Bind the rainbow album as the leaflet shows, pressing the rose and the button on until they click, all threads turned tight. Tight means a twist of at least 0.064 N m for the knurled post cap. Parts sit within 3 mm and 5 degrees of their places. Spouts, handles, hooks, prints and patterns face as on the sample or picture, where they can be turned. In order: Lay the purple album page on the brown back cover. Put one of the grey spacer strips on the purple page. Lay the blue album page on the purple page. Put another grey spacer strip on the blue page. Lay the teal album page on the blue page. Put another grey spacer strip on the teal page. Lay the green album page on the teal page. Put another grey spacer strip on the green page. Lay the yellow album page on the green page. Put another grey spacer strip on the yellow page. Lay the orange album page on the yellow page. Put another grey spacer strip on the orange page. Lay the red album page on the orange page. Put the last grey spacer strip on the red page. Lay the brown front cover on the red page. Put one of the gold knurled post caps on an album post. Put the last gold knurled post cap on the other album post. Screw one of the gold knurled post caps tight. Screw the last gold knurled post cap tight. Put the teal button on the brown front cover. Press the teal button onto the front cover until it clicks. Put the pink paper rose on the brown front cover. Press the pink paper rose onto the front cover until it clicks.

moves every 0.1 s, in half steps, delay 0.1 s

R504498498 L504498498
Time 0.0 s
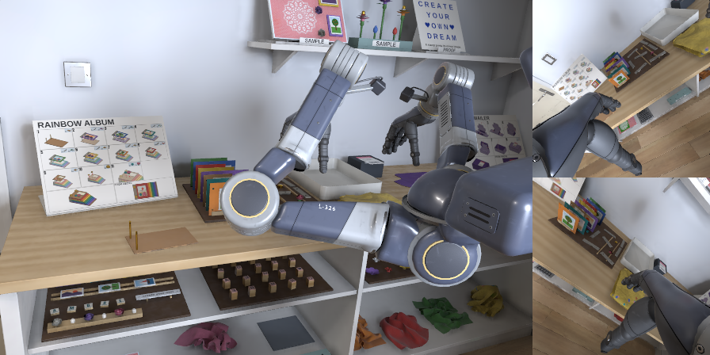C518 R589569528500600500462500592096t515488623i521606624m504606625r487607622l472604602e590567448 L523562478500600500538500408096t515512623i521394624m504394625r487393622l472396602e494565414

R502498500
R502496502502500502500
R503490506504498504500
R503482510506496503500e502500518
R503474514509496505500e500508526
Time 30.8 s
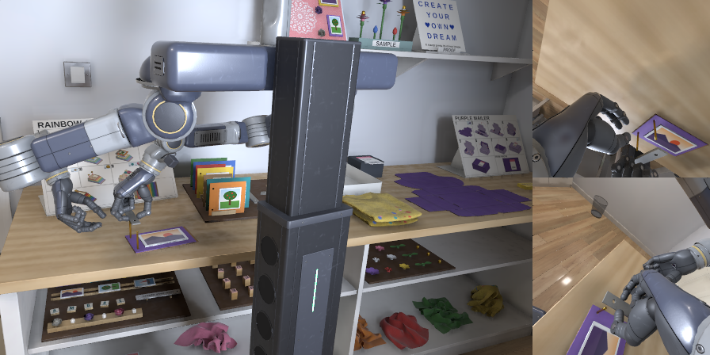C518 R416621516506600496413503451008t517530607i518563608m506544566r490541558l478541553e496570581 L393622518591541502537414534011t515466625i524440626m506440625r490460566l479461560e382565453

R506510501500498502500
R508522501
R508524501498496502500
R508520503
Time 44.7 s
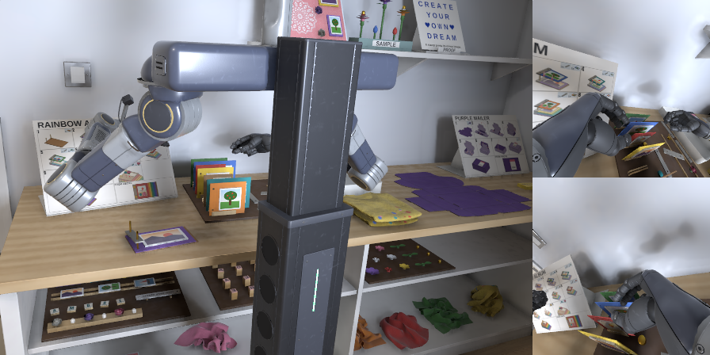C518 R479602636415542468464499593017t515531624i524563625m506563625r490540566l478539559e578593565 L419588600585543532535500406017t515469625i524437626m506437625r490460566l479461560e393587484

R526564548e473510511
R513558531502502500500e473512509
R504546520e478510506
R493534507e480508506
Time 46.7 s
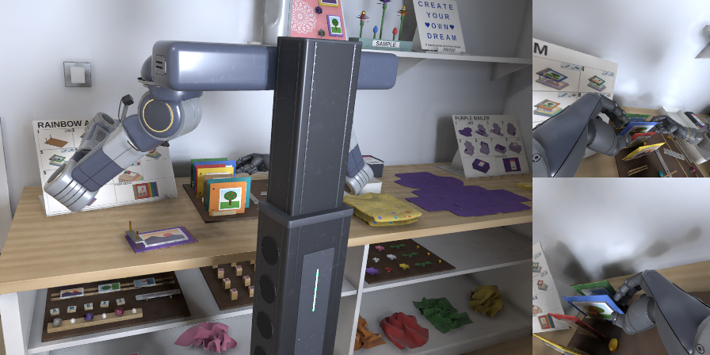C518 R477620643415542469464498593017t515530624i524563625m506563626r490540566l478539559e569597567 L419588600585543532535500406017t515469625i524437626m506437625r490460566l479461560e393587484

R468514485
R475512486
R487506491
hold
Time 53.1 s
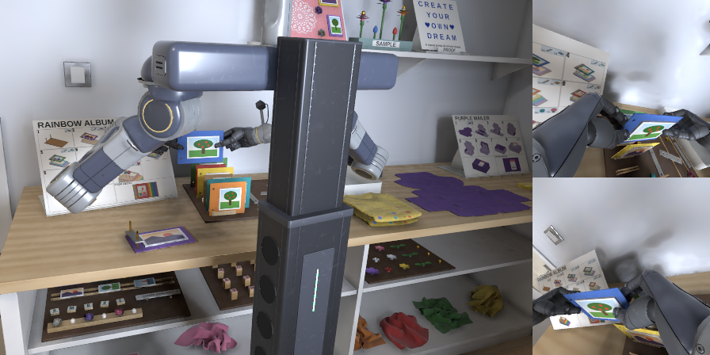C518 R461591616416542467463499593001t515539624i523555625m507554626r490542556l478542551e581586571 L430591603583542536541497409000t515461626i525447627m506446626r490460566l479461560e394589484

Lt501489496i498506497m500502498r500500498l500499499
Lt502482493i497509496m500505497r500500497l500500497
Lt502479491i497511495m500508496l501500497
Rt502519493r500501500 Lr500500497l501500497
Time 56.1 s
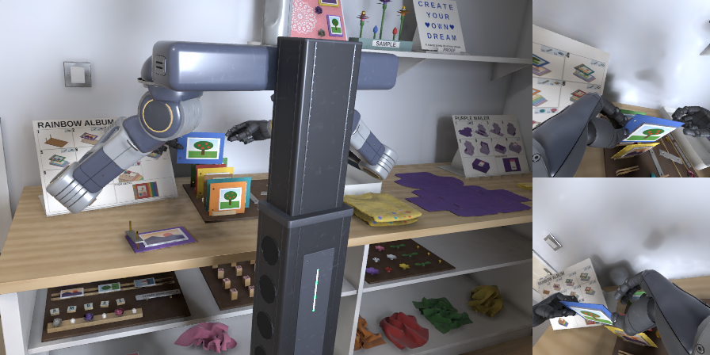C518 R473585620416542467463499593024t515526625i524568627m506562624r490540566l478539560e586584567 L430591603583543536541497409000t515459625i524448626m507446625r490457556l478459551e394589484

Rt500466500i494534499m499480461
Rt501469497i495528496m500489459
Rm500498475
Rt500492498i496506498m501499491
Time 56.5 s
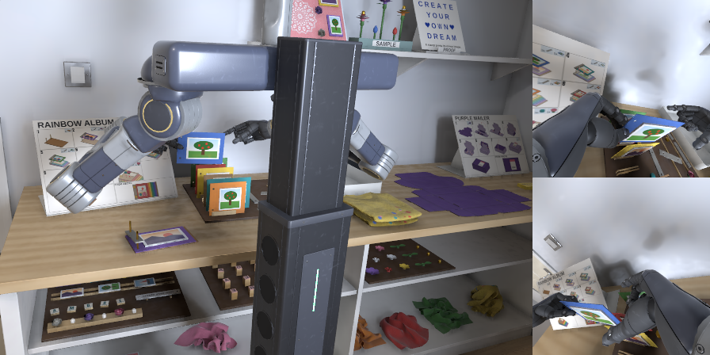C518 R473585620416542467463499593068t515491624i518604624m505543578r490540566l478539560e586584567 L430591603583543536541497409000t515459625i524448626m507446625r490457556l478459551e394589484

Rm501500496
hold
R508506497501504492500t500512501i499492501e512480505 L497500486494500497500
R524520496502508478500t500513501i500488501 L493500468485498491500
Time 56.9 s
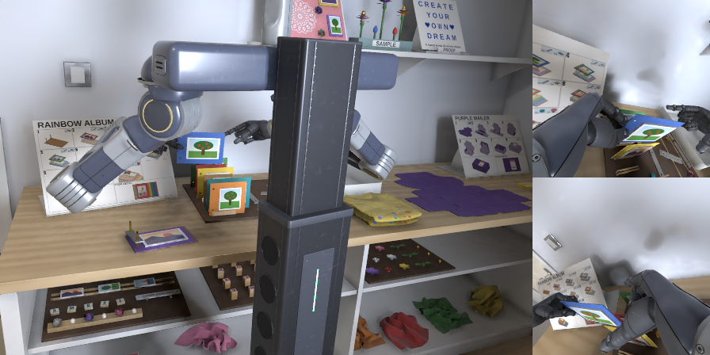C518 R473585621416545468465500594067t515491624i515603625m506543574r490540566l478539560e588582567 L430591602584542535540495409000t515459625i524448626m507446625r490457556l478459551e394588484

R542536494506514461500t500514499i500488501 L487498445473494486500
R556552495509520447500t500510494i500493499 L481500421460494484500
R564566502512524433500t501512487i500491489 L473506404452492478500e473470446
R570578514515528422500t501511484i500489484 L468512394443492473500e474466440
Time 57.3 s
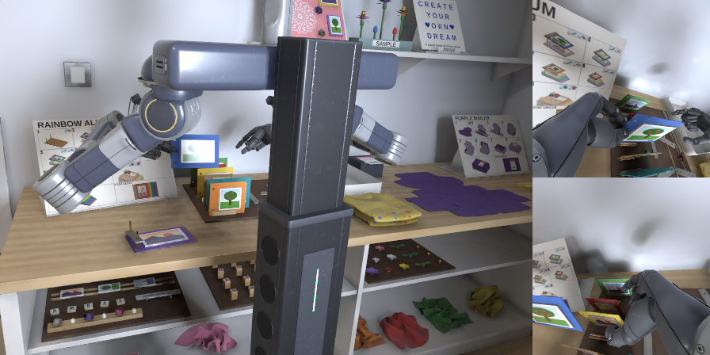C518 R486598621437575482479505598041t516509618i515587624m506543574r490540566l478539560e594571569 L426591586587540528543465417000t515459625i524448626m507446625r490457556l478459551e389584473

R568580524515532418500t501511488i501490484 L464524389439492473500e483470443
R563580530515530420500t500505494i501491491 L462536391439492473500e489478445
R555572527514526428500t500503498i501497497 L466544393441492473500e495482448
R546560522511522441500t500504499i500497499 L474548390443492473500e499484450
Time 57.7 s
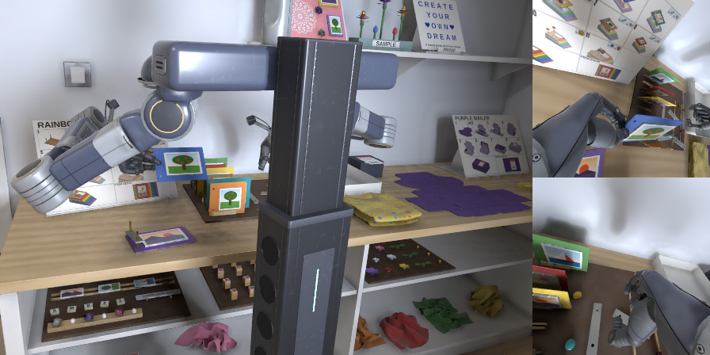C518 R502616627487599501503500600026t516518607i516575608m506543574r490540566l478539560e585563583 L418599562593532518537424446000t515459625i524448626m507446625r490457556l478459551e387579460

R536548515508516455500t500502500 L482548387443492473500
R523544506505510471500t500503499i500496499m500500497r500500498l501500498 L488548387441492473500
R512542501503506484500t500499500i500499500m499500500r500501500l501500500 L490544390445494475500
R506540499501502492500t500501500i500498500m500500499r500500499l500500499 L493540398450494477500e507486463
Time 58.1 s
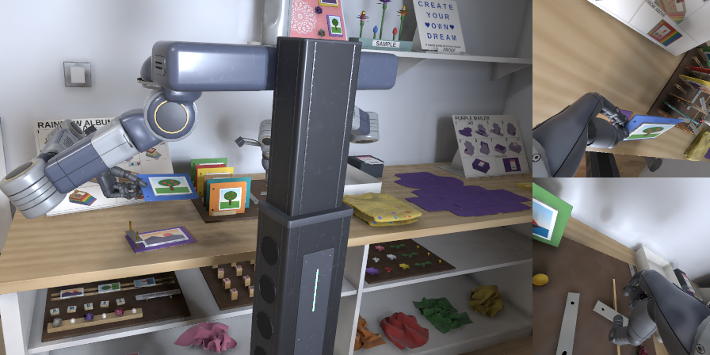C518 R508627630511599505512493599021t516521606i517572607m506543573r490540565l479539559e576565588 L415609538597520514522404485000t515459625i524448626m507446625r490457556l478459551e389578449

R504528500m500500502r500500501l500500501 L494538412456494480500m499507497
R502512500t500499500i500498500m500500501 L493538428464496485500
Rt500502499i500496499m500500498r500501498l500500498 L498536452477498490500
R500500498t500501500i500500501m500500501r500501500l500500501 L500534476488500495500
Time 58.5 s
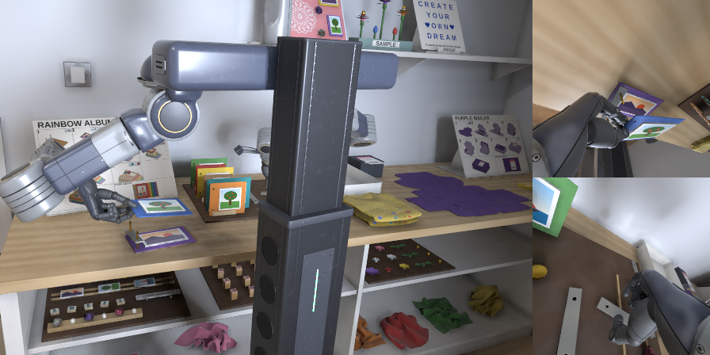C518 R508630630513599506512493599020t516521606i517570607m506543574r490540566l479539559e576566588 L413617522598512514510401512000t515459625i524448626m507446625r490457556l478459551e391577443

Ri500501500m500500501r500500501l500500501 L501526490
hold
Ri500501500
hold
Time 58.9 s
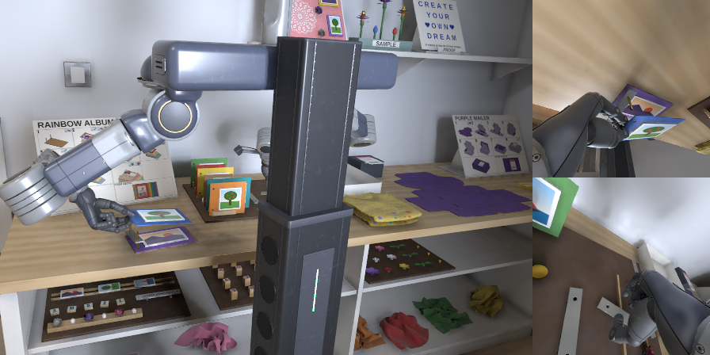C518 R508631630512599506512493599019t516523606i517571607m506543575r490540566l478539560e576566588 L413620521598511514509401514000t515459625i524448626m507446625r490457556l478459551e392578444

hold
R502518498
R502534498
R502536500
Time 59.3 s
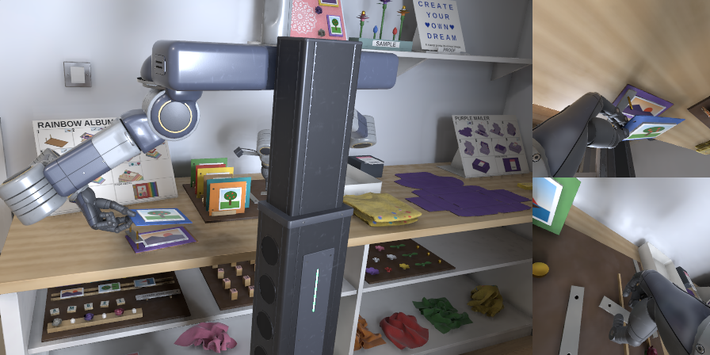C518 R508635630513599505512493599020t516523606i517571608m506543575r490540566l478539560e575568588 L413620521598511514509401514000t515459625i524448626m507446625r490457556l478459551e392578444

R502530500e494508501
R502516498
hold
hold
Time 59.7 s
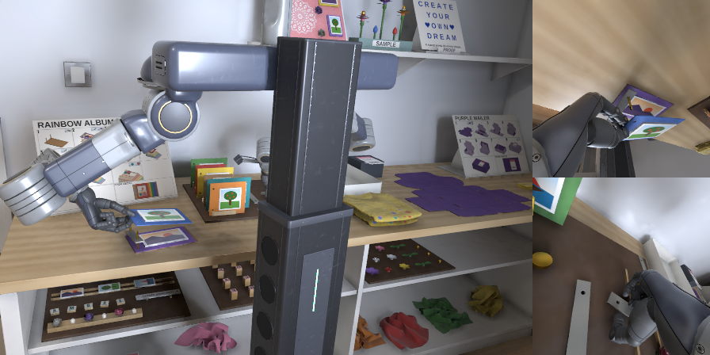C518 R508639630512599506511493599020t516523606i517571608m506543575r490540566l478539560e574569587 L413620521598511514509401514000t515459625i524448626m507446625r490457556l478459551e392578444

Rt501504500i500496500
Rt501505500i500495500
Ri501495500
Ri501495500
Rt500501500i500495500
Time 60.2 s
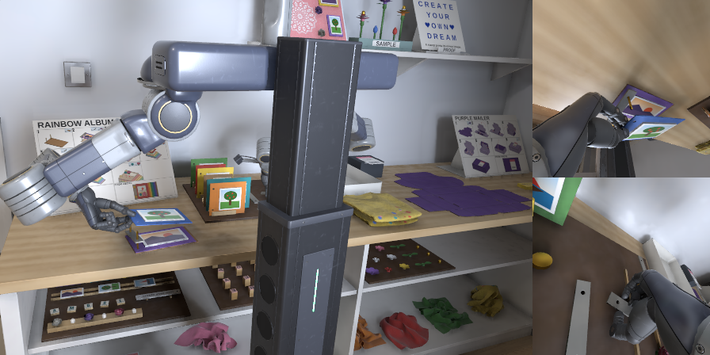C518 R508639630512599506512493599013t517527606i517567608m506543575r490540566l478539560e575569587 L413620521598511514509401514000t515459625i524448626m507446625r490457556l478459551e392578444

Rt500501500i500495500
Rt500503500i500495500
Rt500504500i500495500
Rt500500499i500499499
Rt501502498i501497497m500500498r500500498l500500498
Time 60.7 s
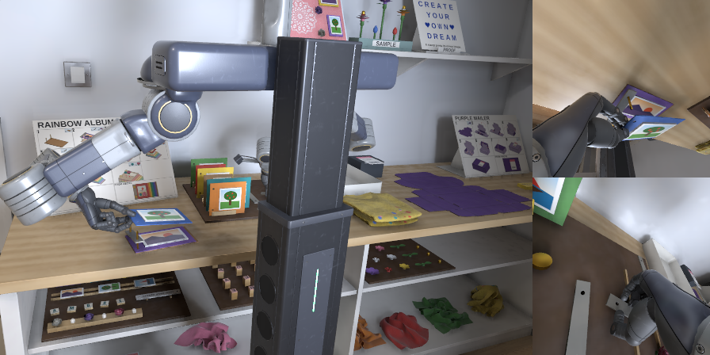C518 R508638630512599506512493599009t517529607i518562609m506543574r490540566l478539560e575569588 L413620521598511514509401514000t515459625i524448626m507446625r490457556l478459551e392578444

Ri501496497m500500497r500500497l501500497
Rt501504499m500500497
R502498500t500503499m500500497r500500497l501501497
R502482500m500500497r500500497
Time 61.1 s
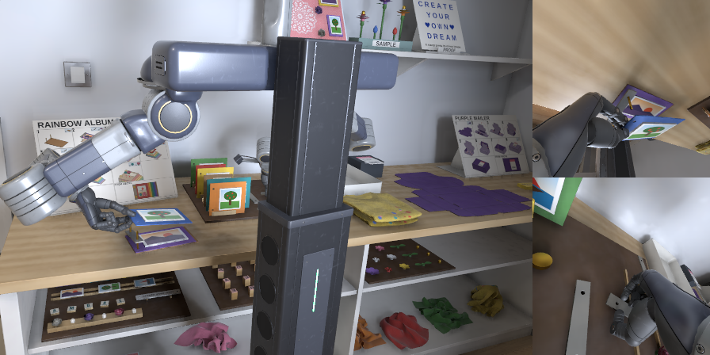C518 R508638630512599505511493599008t518530606i518562608m506543571r490540564l479539557e575569588 L413620521598511514509401514000t515459625i524448626m507446625r490457556l478459551e392578444

R500464496m500500497r500500497l500500498
R494456482498494502500m500500497r500500497l500500498
R487456467498486500500
R480450454498480500500m500501498r500501498l500501498e507472507
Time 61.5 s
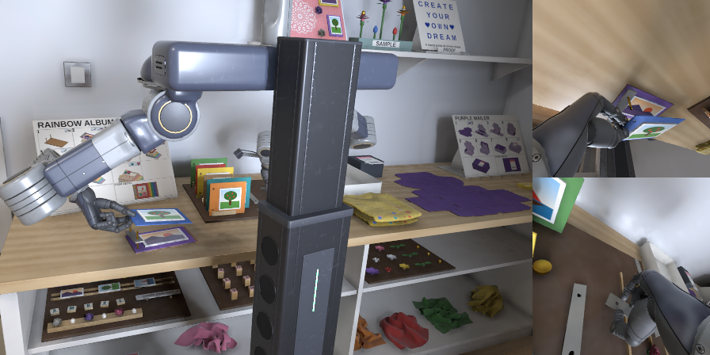C518 R508632629512599505510494599008t518530607i518562608m506544568r490540560l479540555e576567588 L413620521598511514509401514000t515459625i524448626m507446625r490457556l478459551e392578444

R475446442498476500500
R468440431498470500500
R460436419496464500500
R456436414496460502500e487470515
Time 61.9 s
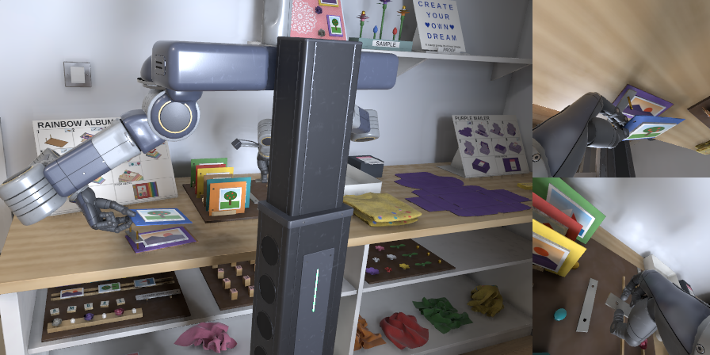C518 R500618614510599506487495599009t518530607i518562608m506544566r490541559l479541553e577560590 L413620521598511514509401514000t515459625i524448626m507446625r490457556l478459551e392578444

R452440410496458502500e476472520
R447448408496456500500e466480525
R443458407494452501500e456484526
R437474405494448503500e448490525
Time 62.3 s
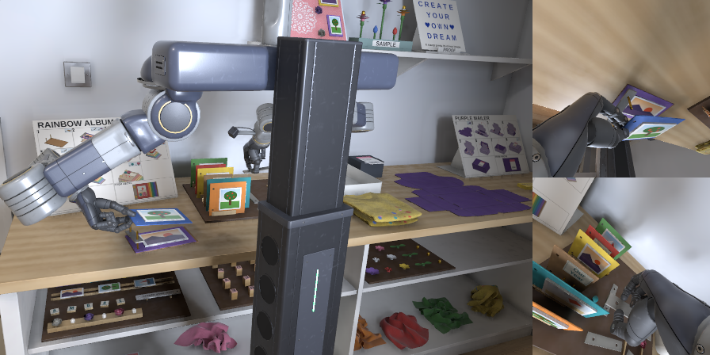C518 R489606594508599507455498589009t518530607i518562608m506544566r490541559l479541553e570555595 L413620521598511514509401514000t515459625i524448626m507446625r490457556l478459551e392578444

R433488406494446503500e440498524
R433496406494444503500e434502520 Lt505480491i497510496
R435500404494444503500e429502519
R439500401494444503500
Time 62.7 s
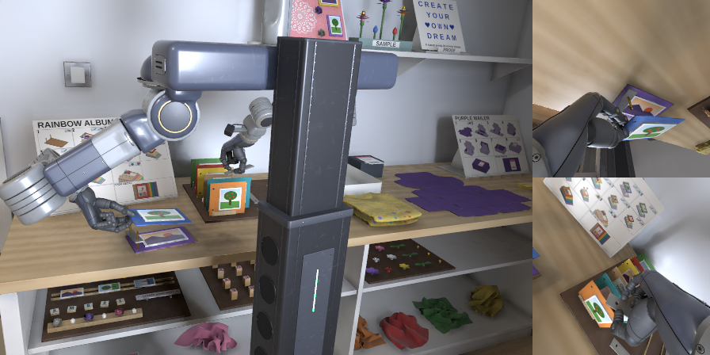C518 R475604576504600505426500567009t518530607i518562608m506544566r490541559l479541553e559555599 L413620521598511514509401514000t515458625i525448626m507446625r490457556l478459551e392578444

R441498401494444503500
R445498403496446502500e420504505
R450498410496452502500e424498503
R459498425496460502500
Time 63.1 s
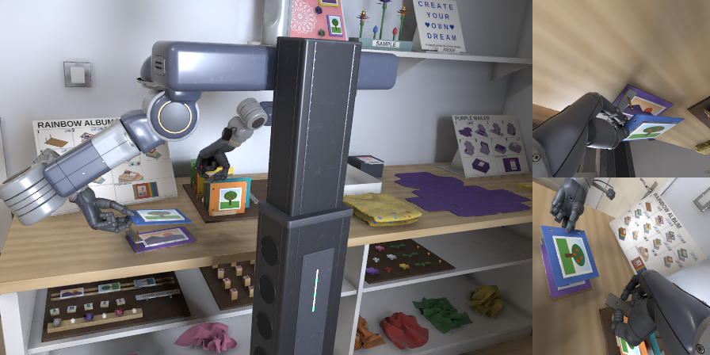C518 R462604554502600503405501530009t518530607i518562608m506544566r490541559l479541553e541556601 L413620521598511514509401514000t516458624i525447626m507446625r490457556l478459551e392578444

R468498441496468502500
R478498452496474502500
R483498463496480502500
R492498479498490500500
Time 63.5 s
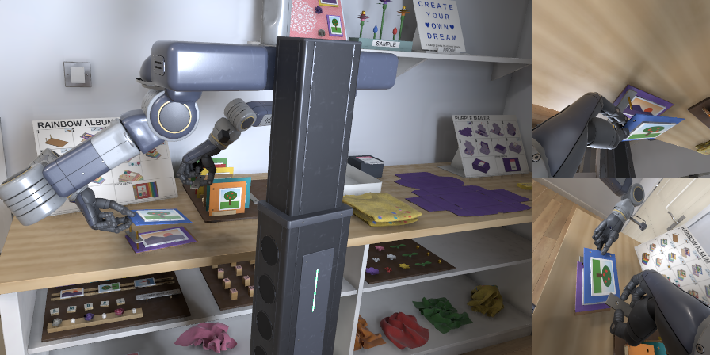C518 R453603540500600501400500504009t518530607i518562608m506544566r490541559l479541553e528556601 L413620521598511514509401514000t516458624i525447626m507446625r490457556l478459551e392578444

R499498494500498500500
hold
hold
R504500500
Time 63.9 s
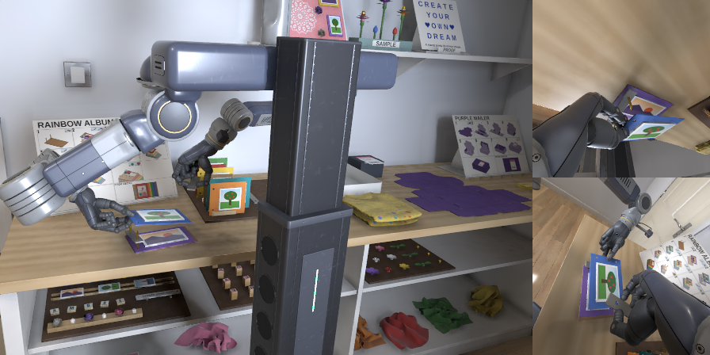C518 R452603537500600500400500499009t518530607i518562608m506544566r490541559l479541553e526556600 L413620521598511514509401514000t516458624i525447626m507446625r490457556l478459551e392578444

Lt503481492
R495500492500504500500 L491496495500498500500
R484500481500512500500e457502490 L473492486500496502500
R467500467500518500500t498502498m500500499r499501499e426504479 L448488477500496504500
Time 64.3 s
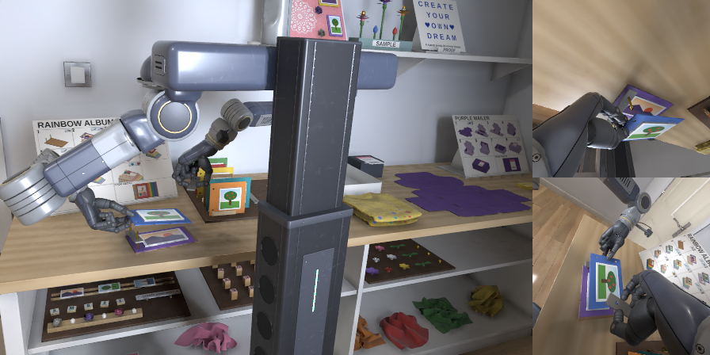C518 R451603536500600500400500501009t518530607i518562608m506544566r490541559l479541553e525556600 L412620521598511514509401514000t515458624i525447626m507446625r490457556l478459551e392578443

R448498455500522500500e402508465 L425484469500494504500
R437506448500520500500e397512451 L408482462499490506500e477450492
R429522446500518502500e405516444 L396482457499490506500e473436494
R428542454500518502500e420522441 L392482456499490508500e476452504
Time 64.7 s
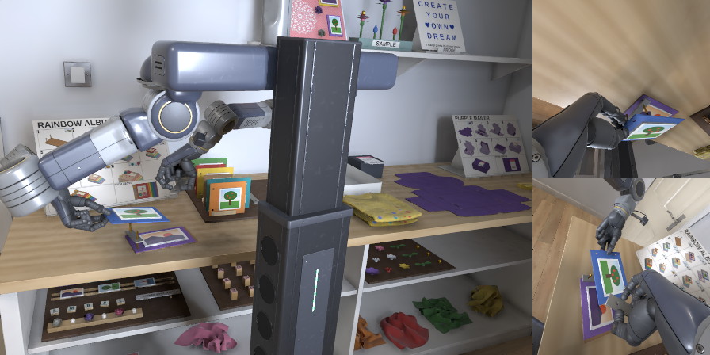C518 R438605526500600500401501517008t517530606i518563608m506544565r490542558l478541553e500559589 L393617513597516520512402516000t515458624i525447626m507446625r490457556l478459551e387567441

R433564466500518500500e441530443 L396484457499490508500e481466512
R440570477500514502500e457534450 L406486462499490508500e482470520
R453568486500512502500e472532458 L421486469501490506500
R465560491500508502500e483526469 L441488475501492506500
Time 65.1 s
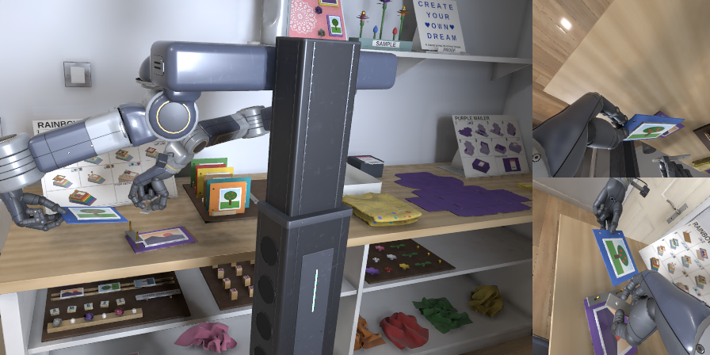C518 R423618519500600500404500529008t517530606i518563608m506544565r490542558l478541553e489566578 L370614505594521528516403518000t515458624i525447626m507446625r490457556l478459551e384560444

R476552496500506502500e490522477 L460492482498494504500
R486542497 L477494488
R494534499 L491496495500498502500
R500524500
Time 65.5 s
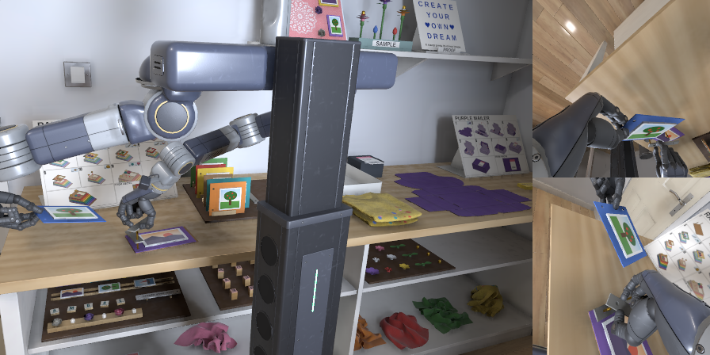C518 R417629518500600500406500533008t517530606i518563608m506544565r490542558l478541553e488570574 L361613501592523531518403519000t515458624i525447626m507446625r490457556l478459551e382558446

hold
R504500500
hold
hold
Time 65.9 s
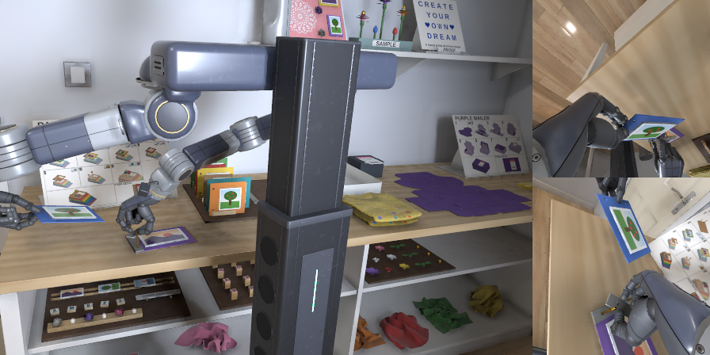C518 R417632518500600500406500533008t517530606i518563608m506544565r490542558l478541553e488571574 L361613501592523532518403518000t515458624i525447626m507446625r490457556l478459551e382558445

hold
L504498500
L506498501
R504498502
hold
R502500500
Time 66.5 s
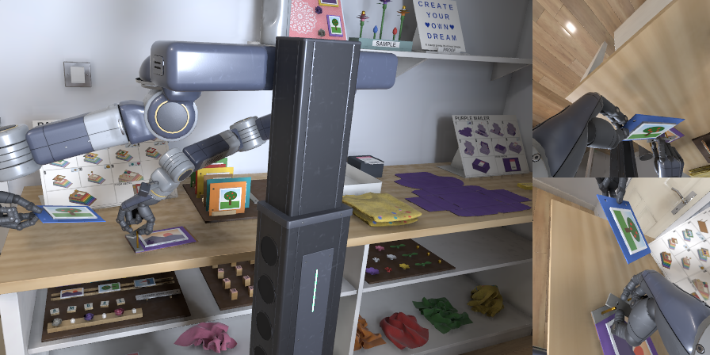C518 R418632518500600500406500533008t517530606i518563608m506544565r490542558l478541553e488571574 L361613501592523532518403518000t515458624i525447626m507446625r490457556l478459551e382559445

hold
R502496498
R504478500
R504458500
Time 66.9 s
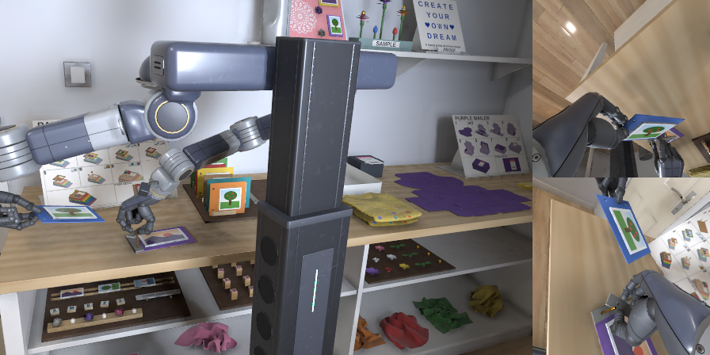C518 R418630518500600500406500533008t517530606i518563608m506544565r490542558l478541553e488570574 L361613501592523532518403518000t515458624i525447626m507446625r490457556l478459551e382559445

R504450502e493474509
R510450503t501502499i501495499e495472511 L506498501500502500500
R523458510500498500500e508480519 L523502506502506496500
R538464519500496500500e523486530 L541506514501512492500
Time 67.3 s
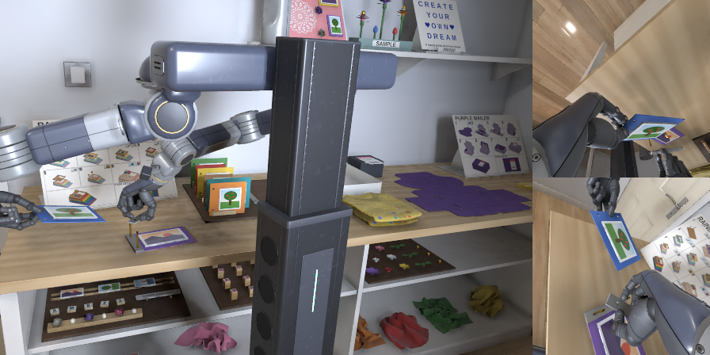C518 R419620519500600500405500533008t517530607i518562609m506544565r490542558l478541553e488566576 L362613502592523531518403518000t515458624i525447626m507446625r490457556l478459551e382559445

R559458529500492500500e540484545 L564506522501516490500
R576448535500488500500e555478555 L585504530503518488500e504512500
R586448542500484500500e574474562 L602504537503516488500e505508491
R591452546500480500500e590474564 L608502542503512492500e507512491
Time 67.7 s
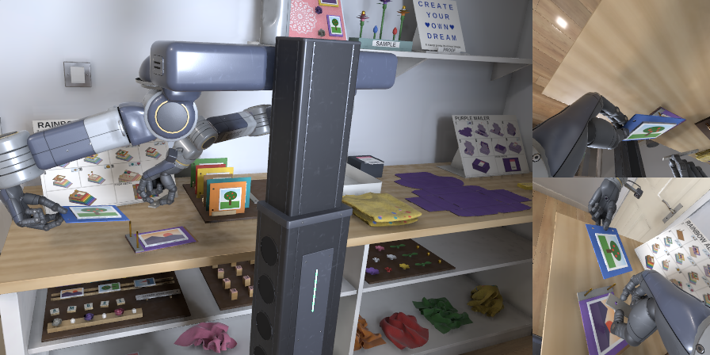C518 R435609527499600500403499524008t518530607i518562609m506544565r490542558l478541553e501561589 L381614508597513518511402514000t515458624i525447626m507446625r490457556l478459551e384562444

R584466542500474498500e600476557 L608502542501510494500e510520495
R572480538500472498500e601478545 L604502539501508494500e508524501
R551490531500474500500 L592500536501506494500e506522503
R532492523500480500500 L577502529502504496500
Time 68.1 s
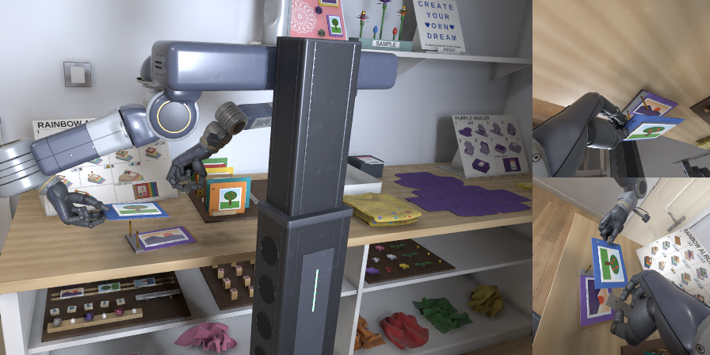C518 R449604535499600500400499507008t518530607i518562609m506544565r490542558l478541553e518557598 L401615516599509512507401513000t515458624i525447626m507446625r490457556l478459551e385565443

R517494510500490498500 L558506523500504498500
R506496501 L544512516500504498500
L525520510
L512526505
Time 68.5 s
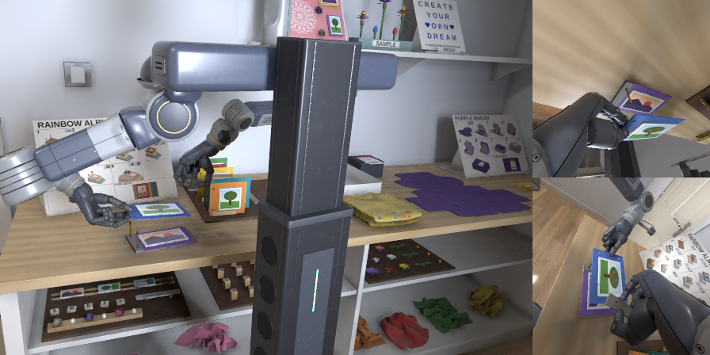C518 R452603537500600500400500500008t518530607i518562609m506544565r490542558l478541553e526555601 L413618521599507509506401512000t515458624i525447626m507446625r490457556l478459551e387570445

L506518501
hold
hold
hold
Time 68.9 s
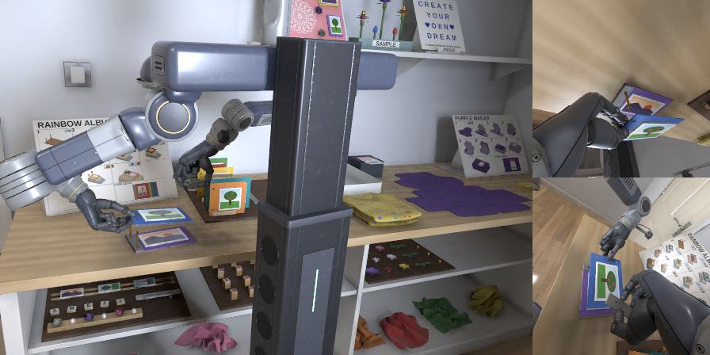C518 R452603537500600500400500500008t518530607i518562609m506544565r490542558l478541553e526555600 L414620521599507509506401512000t515458624i525447626m507446625r490457556l478459551e387572446

L500516498
L500532496502500500500
L500530498
R502500500500498502500 L502520500e501504506
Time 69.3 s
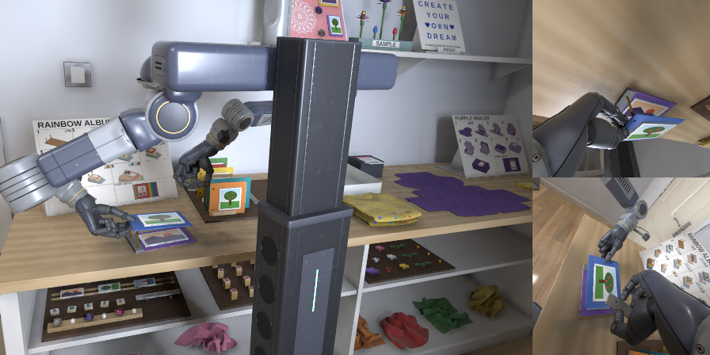C518 R452603537500600500400500500008t518530607i518562609m506544565r490542558l478541553e526555600 L413625521599506509505401512000t515458624i525447626m507446625r490457556l478459551e388574446

L502518500e499500506
R504498500500500500500 L502516498
hold
hold
